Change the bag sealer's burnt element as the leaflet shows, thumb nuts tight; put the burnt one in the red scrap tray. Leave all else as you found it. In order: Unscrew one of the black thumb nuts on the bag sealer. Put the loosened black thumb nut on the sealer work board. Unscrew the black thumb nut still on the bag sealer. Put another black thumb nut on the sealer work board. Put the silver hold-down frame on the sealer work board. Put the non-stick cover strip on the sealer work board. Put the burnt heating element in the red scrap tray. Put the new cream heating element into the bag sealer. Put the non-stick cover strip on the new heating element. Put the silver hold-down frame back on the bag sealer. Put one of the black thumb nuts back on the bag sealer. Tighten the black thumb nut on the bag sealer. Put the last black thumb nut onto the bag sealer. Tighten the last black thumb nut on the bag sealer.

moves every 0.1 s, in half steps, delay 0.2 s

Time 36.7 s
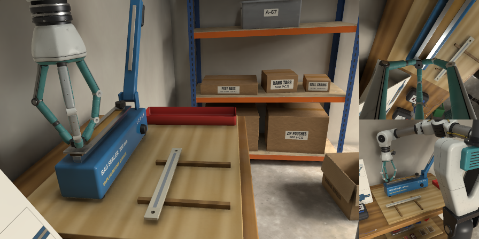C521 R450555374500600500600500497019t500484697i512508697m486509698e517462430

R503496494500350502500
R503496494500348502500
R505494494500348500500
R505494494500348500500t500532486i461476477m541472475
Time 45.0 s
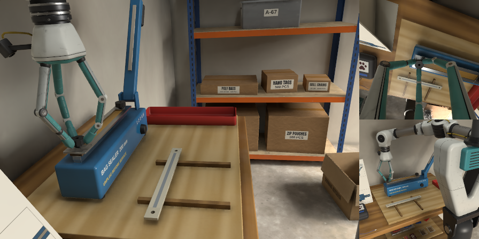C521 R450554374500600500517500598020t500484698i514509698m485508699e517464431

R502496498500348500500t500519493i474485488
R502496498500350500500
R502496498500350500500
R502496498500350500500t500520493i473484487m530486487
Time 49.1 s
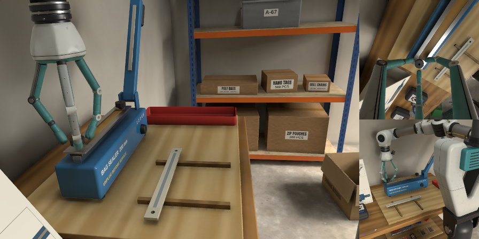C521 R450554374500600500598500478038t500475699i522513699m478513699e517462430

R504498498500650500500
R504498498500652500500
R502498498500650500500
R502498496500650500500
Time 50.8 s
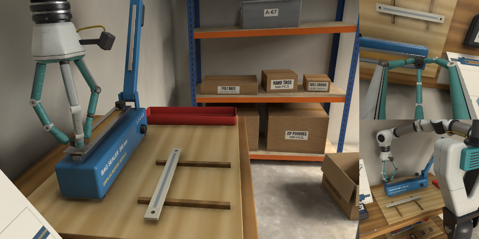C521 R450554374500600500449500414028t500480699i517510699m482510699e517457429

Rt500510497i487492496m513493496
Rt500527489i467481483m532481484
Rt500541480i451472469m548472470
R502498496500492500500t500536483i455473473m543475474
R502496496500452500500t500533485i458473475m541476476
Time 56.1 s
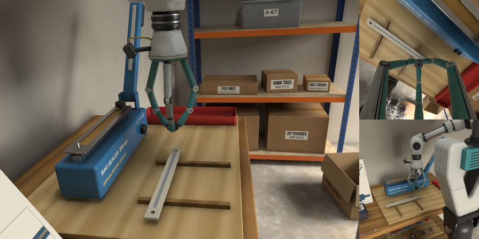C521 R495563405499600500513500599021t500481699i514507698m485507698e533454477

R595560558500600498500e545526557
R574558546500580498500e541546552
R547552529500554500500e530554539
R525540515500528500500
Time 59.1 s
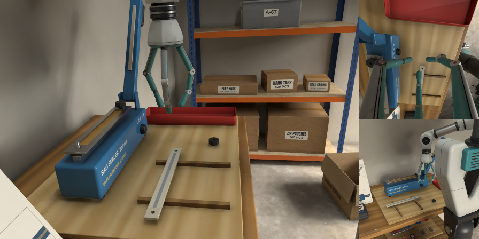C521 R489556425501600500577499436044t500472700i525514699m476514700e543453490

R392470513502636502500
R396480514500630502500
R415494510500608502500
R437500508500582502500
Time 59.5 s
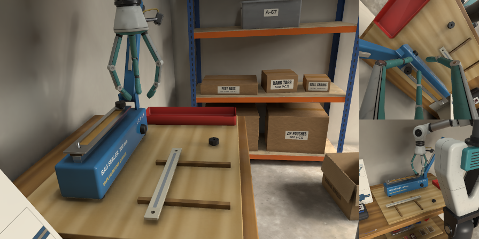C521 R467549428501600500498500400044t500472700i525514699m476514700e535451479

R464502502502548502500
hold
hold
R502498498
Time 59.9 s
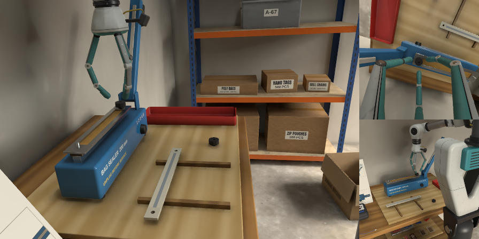C521 R459549429501600500463500407044t500472700i525514699m476514700e532452475

hold
hold
R502512498500516500500
R504524498500530500500
R504534496500540500500
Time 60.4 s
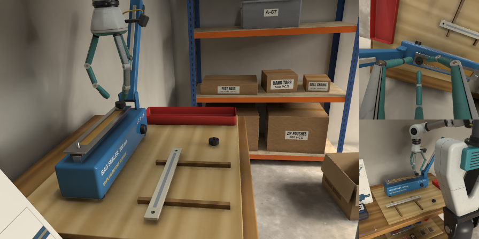C521 R459549429500600500461500408044t500472700i525514699m476514700e532452475

R504530496500538500500
R504520496500526500500
hold
hold
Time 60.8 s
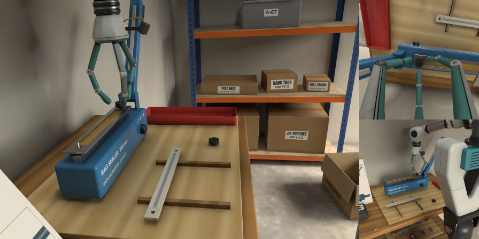C521 R459555429500600500443500418044t500472700i525514699m476514700e531455474

hold
Rt500504500i498499500m503499500
Rt500509500i493496500m508496500
Rt500506500i491495500m505497500
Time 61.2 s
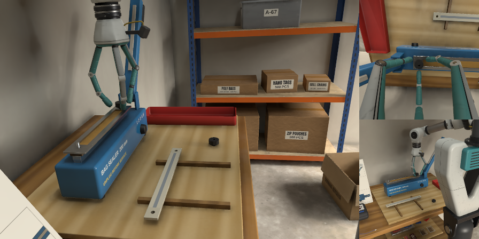C521 R459555429500600500440500420043t500472700i525514699m476514700e531455474

Rt500506500i496498500m505497500
Rt500502500m502499500
Rt500512496i488493495m514492495
R502498498500492500500t500521492i475485490m525485489
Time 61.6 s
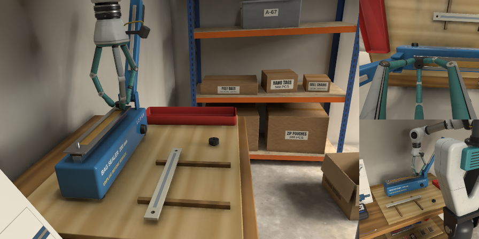C521 R459555429500600500440500420026t500481700i518510699m483510700e531455474

R500498496500452502500t500518494i479488492m522487491e500500500
R502496496500406502500t500515495i483489493m519489492
R502496496502370502500i483488493
R500496496502354500500i484488493
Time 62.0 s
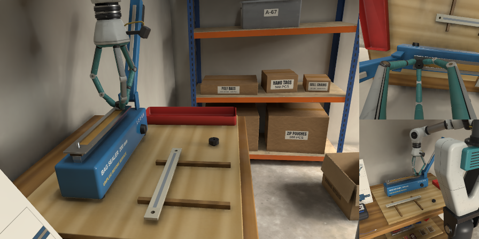C521 R459555429500600500460500409020t500484699i514510698m485508699e531455474

R500496496502350500500i484487493
R502496496500348500500t500516495i482486493m521489492
R502496498500348500500t500519493i478485490m524487490
R502496498500348500500t500522491i475483488m527486488
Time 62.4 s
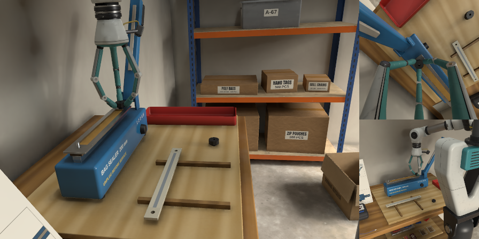C521 R459555429500600500532500405020t500483699i515509698m486508698e531457475

R502496498502350500500i474483488m527485488
R502496496502350500500t500522492e502508502
R502496496502350500500t500524491i471480485m531482485
R502496496500348500500t500526490i469479484m532482484
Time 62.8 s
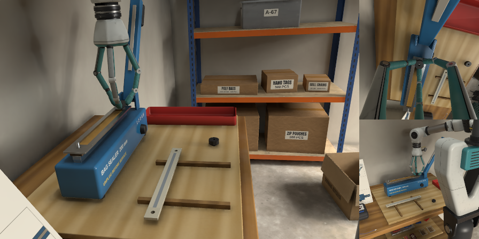C521 R459555429500600500594500465020t500484698i514509698m486508698e531460476

R502496498500348500500
R502496498500350500500t500525491i470479485m531482485
R502496498500350502500
R502496498500350500500e502510504
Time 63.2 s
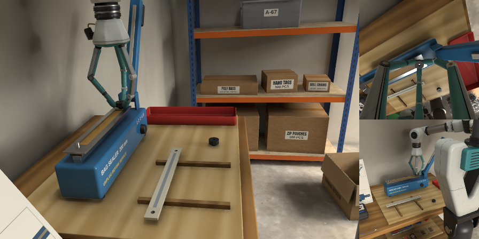C521 R459555429500600500587500550020t500484698i514509698m486508698e531461476

R502496498500348500500t500524491i471479485m530483485
R502496498500348500500i472479486m530483486
R502496498500348500500
R502496498500350500500
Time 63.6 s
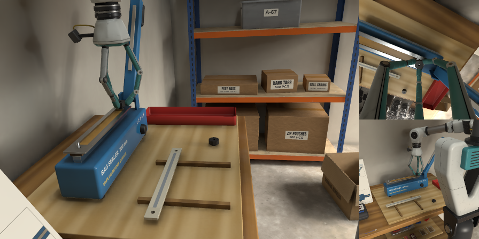C521 R459555429500600500517500598020t500484698i514509698m486508698e532463477

R500496498500350500500t500523491i473480486m529484486e500506500
R500496498500350500500
R500496496500348500500
R502496496500356500500t500525491i471479485m531483485
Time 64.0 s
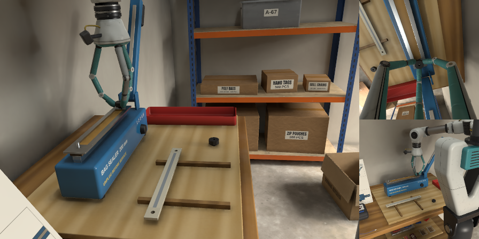C521 R459555429500600500436500576020t500484698i514509698m486508698e532464477

R502496496500398500500t500526490i470478484m532482484
R502496496500446500500
Rt500522492i474480487m528485487
Rt500517495i480484491m521488491
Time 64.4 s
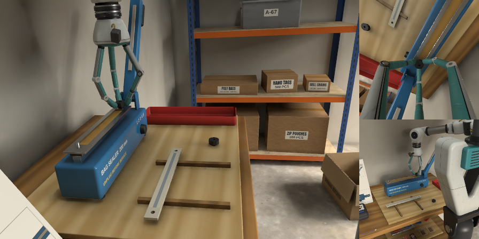C521 R459555429500600500401500511020t500484698i514509698m486508698e532465478

hold
Ri480484491
R502496496t500509497i490492496m511494496
Rt500501500i499500500m501500500
Rt500499500i501501500m499501500
Rt500499500i501501500m499501500
Rt500498500i502500500m499501500
Rt500498500i502501500m499501500
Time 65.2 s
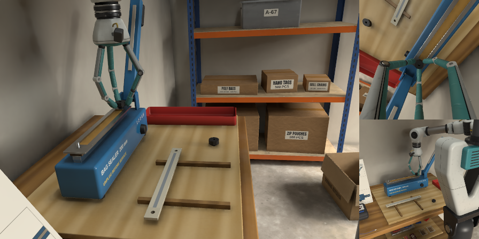C521 R459555429500600500400500509025t500481699i516510699m484510699e532465477

Rt500495500i504502500m496503500
Ri504502500m496502500
Rt500497500m496502500
Rt500498500
R502498498500526500500
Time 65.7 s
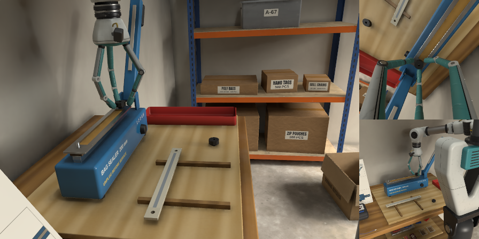C521 R459555429500600500400500509034t500476699i520512699m480512699e532465477

R502498498500572500500
R502498498500616500500i501501500
R502496498500640500500e500492500
R502496498500648502500
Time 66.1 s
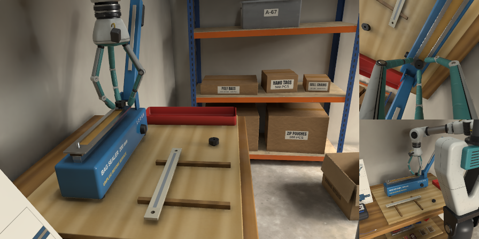C521 R459555429500600500403500523037t500475699i521512699m478513699e532465477

R502496498500650502500
R502496498500650500500
R500496498500650500500
R500498496500650500500e498492496
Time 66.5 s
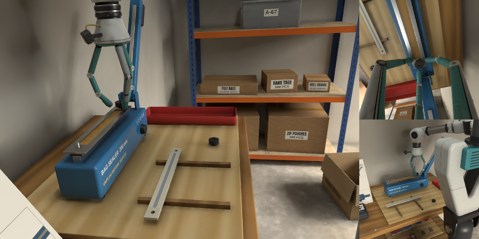C521 R459555429499600500461500592038t500475699i522513699m478513699e532463478

R502498496500652500500
R502496498500652500500
R502496496500652500500
R502498498500650500500
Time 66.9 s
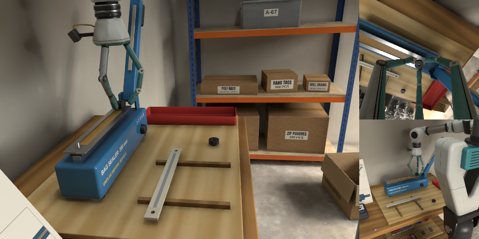C521 R459555429500600500546500589038t500475699i522513699m478513699e532462477

R502498498500650500500e498490496
R502498498500650500500
R502496496500650500500
R502496496500650500500
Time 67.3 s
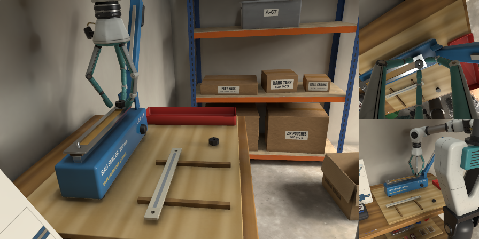C521 R459555429500600500598500521038t500475699i522513699m478513699e532460476

R502496496500650500500
R502496498500652500500
R502498498500652500500e497490494
R502498498500652500500
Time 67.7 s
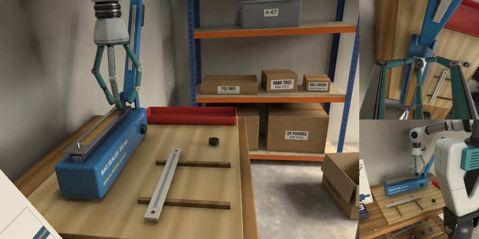C521 R459555429500600500585500448038t500475699i522513699m478513699e532459476

R502498498500650500500
R502496498500650500500
R502496498500650500500e497486492
R502498496500624500500
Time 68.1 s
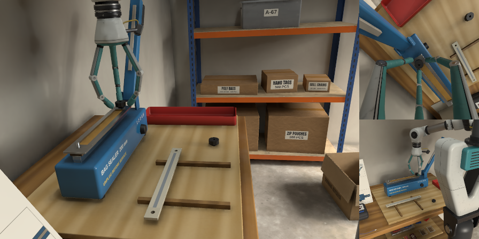C521 R459555429500600500514500401038t500475699i522513699m478513699e531456475

R502498496500578500500
hold
hold
hold
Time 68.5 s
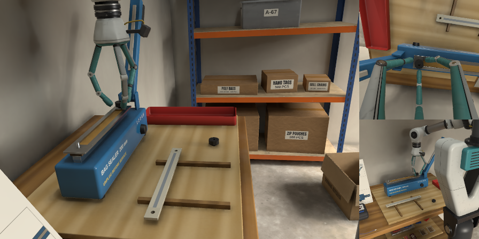C521 R459555429500600500444500417038t500475699i522513699m478513699e531454474

hold
Rt500502500i499499500m502499500
Rt500504500i497498500m504498500
Rm504498500
Rt500504500i497498500m504498500
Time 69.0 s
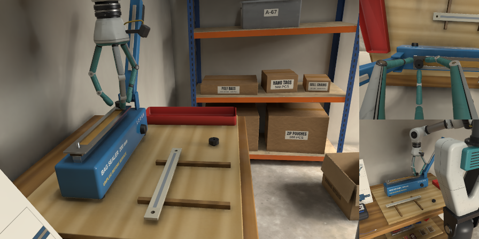C521 R459555429500600500440500420034t500477699i521512699m480512699e531454474

Rt500504500i497498500m503498500
Ri497498501
Ri497498500
Rt500515495i482490493m519488492
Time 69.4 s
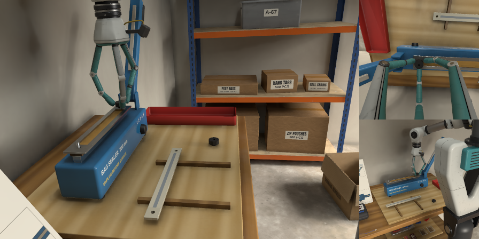C521 R459555429500600500440500420026t500481699i518510699m484510699e531454474

Rt500524491i472484487m531482486
Rt500518494i479488491m524486490
R500496498500492500500t500519493i477487490m525484489
R500496498500452500500t500521492i475485488m528482487
R500496498500404500500t500520493i476486489m526483488
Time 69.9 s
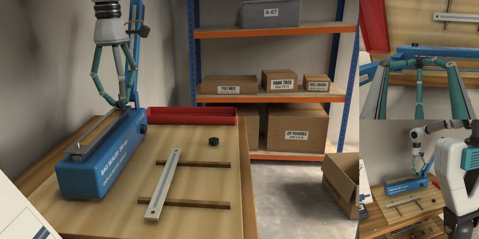C521 R459555429500600500440500420020t500484698i514508698m486509699e531454474

R500496498500370502500t500519493i477487490m525483488
R500496498500354502500
R500496496500350500500t500520493i476486489m526483488
R500496496502350500500t500523491i472484486m529481485e500512502
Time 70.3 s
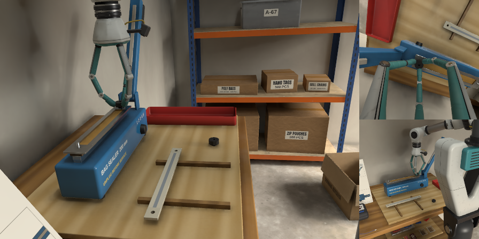C521 R459555429500600500489500401020t500484698i514508698m486509698e531456475

R500496496502350500500t500526489i469482484m533478482
R502496496500350502500t500527489i467481483m534477482
R502496496500348500500t500528488i465481482m536476480
R502496496500348500500t500529488i464480481m537475479
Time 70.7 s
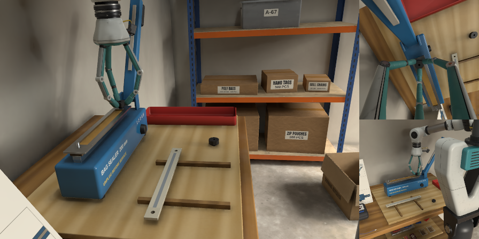C521 R459555429500600500561500421020t500484698i514508698m486510698e531458476

R502496496502348500500
R502496496500350500500
R502496496500350502500e500510502
R502496496500350500500
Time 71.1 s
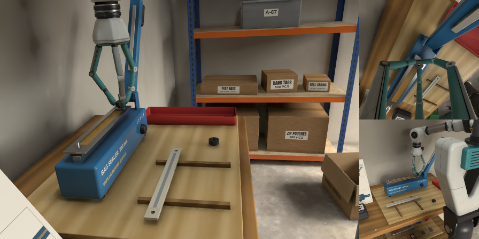C521 R459555429500600500600500497019t500484698i514508698m486510698e532460476

R502496496500348502500
R502496496502348500500
R502496496500348500500
R502496496500350500500
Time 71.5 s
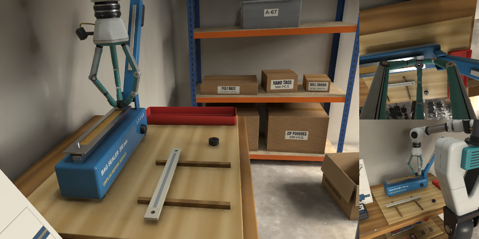C521 R459555429500600500558500582019t500484698i513508698m486510698e532462477

R502496498500350500500e502508504
R504496498500350502500
R502496498500348502500
R502496498500348500500
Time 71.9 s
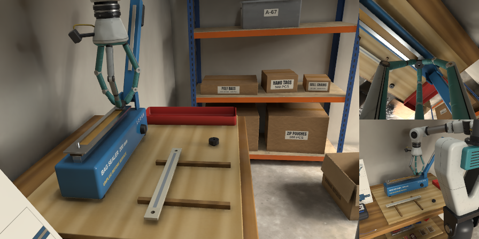C521 R459555429500600500474500597019t500484698i513508698m486509698e532463477

R502496498500348500500t500528488i465480482m536474479
R502496498502358500500
R502496498500398500500
hold
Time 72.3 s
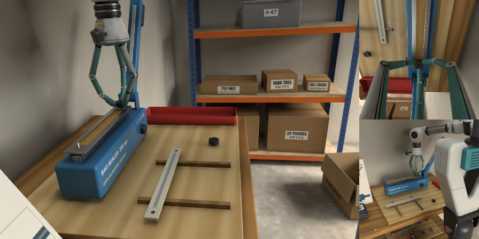C521 R459555429500600500414500551019t500484698i513508698m486509698e532465478

R502496498500482500500t500530488m538475479
hold
hold
hold
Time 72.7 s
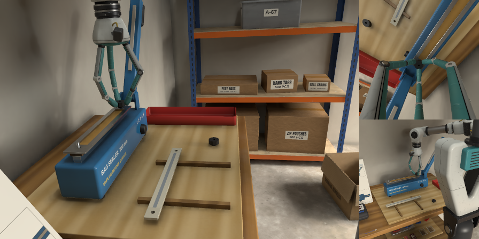C521 R459555429500600500400500509019t500484698i513508698m485509698e532466478

hold
Rt500528488i467480482m537476479
R502494500
hold
Rt500530487i465480481m538475478
R502494498t500531487i464479480m539474477
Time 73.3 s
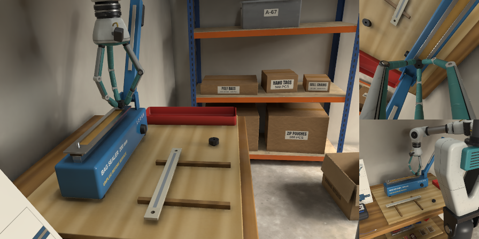C521 R459555429500600500400500509019t500484698i513508698m486509698e532466478

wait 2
Rt500516495i481489492m521486491
Rt500500499i500500501m500500501
Rt500499500i501500500m499500500
Rt500499500i501501500m499501500
Rt500499500i501501499m499501499
Rt500498499i501501499m498501499
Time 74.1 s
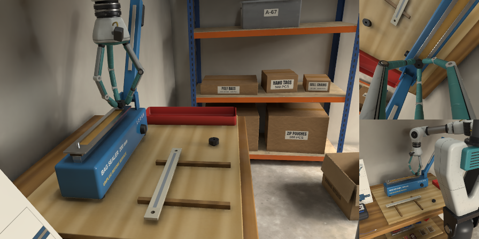C521 R459554429500600500400500509023t500481698i515508699m484510699e532465478

Rt500497500i502501500m497501500
Rt500498500i502501500m498501500
Rt500498501i504502501m497501501
Rt500498501i504502501m497501501
R502498498500526500500t500498502i503502501e498494498
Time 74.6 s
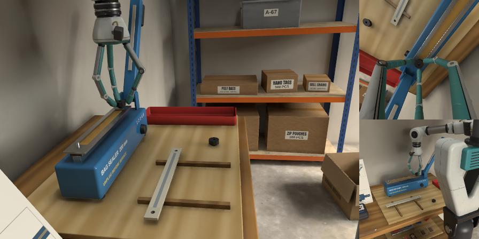C521 R459554429500600500400500509030t500478698i518510698m481511699e532465478

R502498498500572500500t500498501
R500496498500616500500m499501500
R500498496500640500500
R500498498500648500500
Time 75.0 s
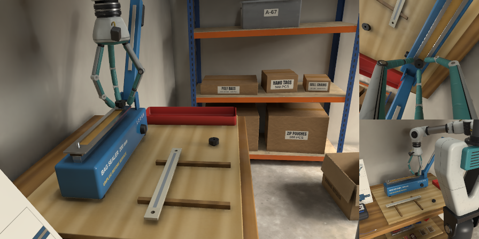C521 R459554429500600500405500531036t500475700i521512699m479512699e532464478

R502498498500650500500
R502496498500650500500e500492500
R502496496500650500500
R502496496500650500500
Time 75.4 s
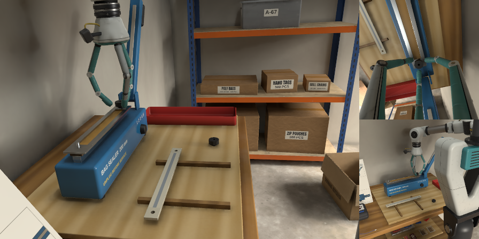C521 R459554429500600500451500587037t500475699i521512699m478513699e532464477

R502498496500652500500
R502498498500652500500e500490498
R502498498500652500500
R502498498500650500500
